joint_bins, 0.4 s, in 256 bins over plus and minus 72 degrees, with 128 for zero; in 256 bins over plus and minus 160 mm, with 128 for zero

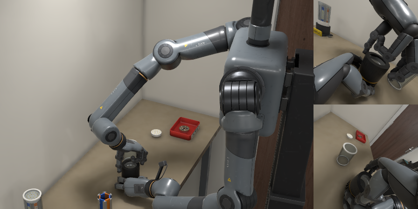R joints 82 3 -123 43 -60 87 -4, 453 -7 91, -3 1 -100, -61 -79 1, 77, tips 17 0 124, 28 93 125, 6 94 125, -13 40 66. L joints -11 16 -32 77 -140 -8 -138, 448 -1 23, 38 -78 -51, -90 -44 0, 60, tips 17 -9 123, 27 -86 125, 6 -86 125, -14 -43 56. Torso joints 817. Camera 0 1388 1198, 22 -84 -50, -96 -26 3

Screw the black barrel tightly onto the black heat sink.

127 128 129 126 129 129 130 145 129 145 127 128 118 128 128 118 127 128 128 127 128 128 128 128 128 128 128 121 128 128 128 128 128 128 128 128 128 128 128 128 128
